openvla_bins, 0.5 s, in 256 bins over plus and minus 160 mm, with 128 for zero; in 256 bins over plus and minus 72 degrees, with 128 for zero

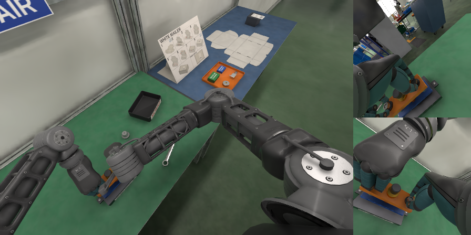R -219 175 582, 0 55 83, -74 -57 37, 6, tips 15 32 125, 15 63 126, 6 44 75, -10 40 66. L -286 246 534, 0 55 83, -66 -63 42, 6, tips 15 -31 125, 15 -62 126, 6 -43 74, -10 -40 66. Base. Camera 701, 0 -55 -83

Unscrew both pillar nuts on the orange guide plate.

128 128 128 128 103 89 0 129 139 124 130 117 124 128 128 126 128 128 126 128 128 128 128 102 89 0 129 115 123 130 141 123 128 128 126 128 128 126 128 128 128
